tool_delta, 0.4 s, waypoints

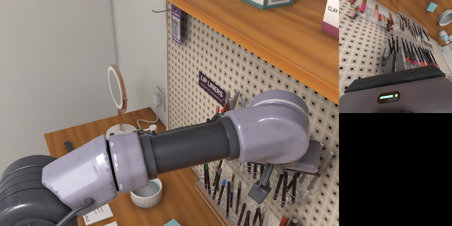R 222 477 528, 33 77 55, -91 10 40, 7. Camera 559, -1 55 84, 100 1 0

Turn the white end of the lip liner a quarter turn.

R515493491494479505498
